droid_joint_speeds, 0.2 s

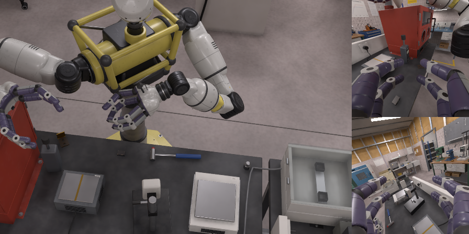R joints 74 144 -48 129 -1 34 -127, 403 -630 495, 93 37 -7, 33 -89 -30, 145, tips 29 -88 234, 29 83 234, -29 83 234, -29 -83 234. L joints 56 1 -53 125 -105 65 -94, 315 -299 198, -26 -91 -32, -96 29 -5, 51, tips 29 43 235, 29 -33 235, -29 -33 235, -29 32 235. Torso joints 502. Camera 1451 -887 1792, -47 40 -78, 61 79 4

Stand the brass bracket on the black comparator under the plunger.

[0.00, 0.00, 0.00, 0.00, 0.00, 0.00, 0.00, 0.33, 0.000, 0.014, 0.000, 0.000, -0.020, 0.000, 0.000, -0.020, 0.000, 0.000, 0.020, 0.000, 0.02, -0.30, -0.30, -0.17, -0.15, 0.04, 0.06, 0.82, 0.000, -0.044, 0.000, 0.000, 0.001, 0.000, 0.000, 0.001, 0.000, 0.000, -0.005, 0.000, -0.002]
